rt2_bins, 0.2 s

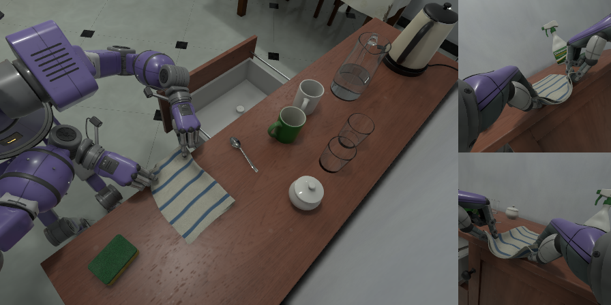R 391 215 868, 35 46 -81, 89 11 45, 0, tips 16 38 125, 18 52 126, 7 44 71, -10 40 63. L 388 335 868, 45 -34 -83, -81 23 -53, 0, tips 17 -37 126, 19 -51 126, 7 -45 63, -10 -43 56. Camera 728 101 1545, -32 41 -85, 70 71 8

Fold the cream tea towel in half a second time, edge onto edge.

0 131 127 140 132 143 132 255 128 128 128 128 128 128 128 128 126 128 128 127 132 129 139 126 145 135 255 128 128 128 128 128 128 128 128 128 128 128 128
